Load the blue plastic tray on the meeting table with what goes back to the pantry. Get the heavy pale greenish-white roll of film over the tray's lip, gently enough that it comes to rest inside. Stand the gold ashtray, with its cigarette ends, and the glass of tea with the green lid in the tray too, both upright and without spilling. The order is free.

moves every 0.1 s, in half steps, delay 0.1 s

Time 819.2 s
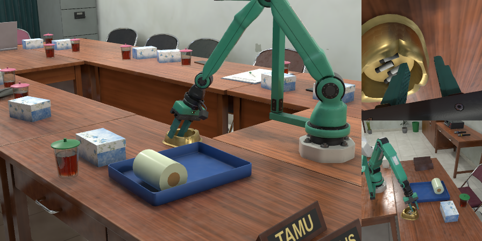C516 R490636662455589511431474432036

hold
R500500500
R500498500500500500464
hold
R500500500
hold
R500498500
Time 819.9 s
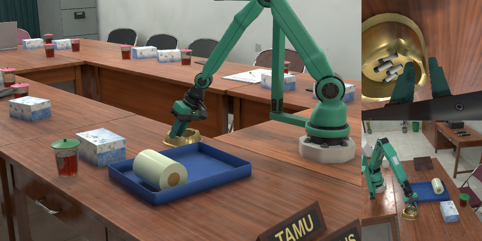C516 R490636662455589511431474432021

R500480500
R501458496500498500500
R505432477500494500500
R514420454500490498500
R522430424500484500500
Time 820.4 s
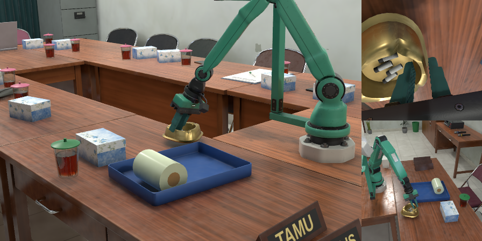C516 R491627659455589510433474431021

R528450401500478500500
R532474384500474500500
R533486378500470500500
R535494376500470500500
R535498376500468500500
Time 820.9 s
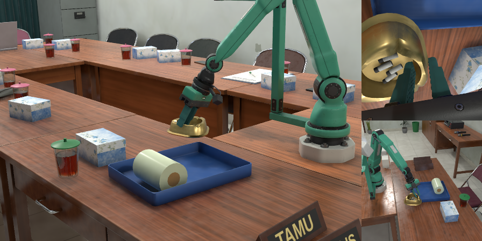C516 R499618633454589501448474418021

R535500374500468498500
R535500374500468498500
R536500372500466498500
R537502374500466500500
R535506376500466500500
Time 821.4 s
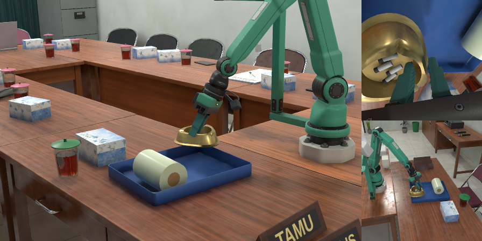C516 R506618609455589491468474409021

R534512382500468500500
R527522405500476500500
R519528435500484500500
R511522464500492500500
R504510485500496500500
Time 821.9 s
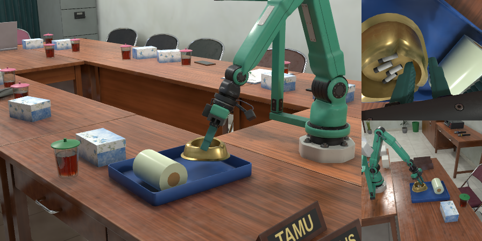C516 R513622588458589482486474404021

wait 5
R498500502
hold
hold
hold
R498518502
R498536502
